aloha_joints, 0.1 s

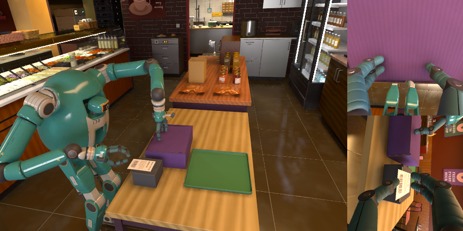R joints -5 52 -8 137 37 -31 13, 409 -204 104, 78 52 -34, 31 15 94, 22, tips 0 -20 146, 12 19 147, -12 19 147. L joints 104 39 -92 88 -81 74 -16, 494 51 102, 3 1 -100, 11 -99 -1, 85, tips 0 51 146, 12 -50 146, -12 -51 147. Torso joints 474. Base. Camera 943 -988 751, -31 85 -43, 95 32 -4
[1.823, 0.688, -1.610, 1.531, -1.420, 1.287, -0.278, 0.67, 0.000, 0.051, 0.146, 0.012, -0.050, 0.146, -0.012, -0.051, 0.147, -0.080, 0.905, -0.137, 2.394, 0.653, -0.550, 0.227, 0.17, 0.000, -0.020, 0.146, 0.012, 0.019, 0.147, -0.012, 0.019, 0.147, 0.474, 0.000, 0.000, 0.000]

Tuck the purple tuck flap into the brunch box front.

[1.819, 0.682, -1.616, 1.526, -1.423, 1.286, -0.277, 0.67, 0.000, 0.052, 0.145, 0.012, -0.051, 0.147, -0.012, -0.050, 0.147, -0.185, 0.772, -0.120, 2.392, 0.554, -0.494, 0.232, 0.17, 0.000, -0.020, 0.146, 0.012, 0.019, 0.147, -0.012, 0.019, 0.147, 0.473, 0.000, 0.000, 0.000]
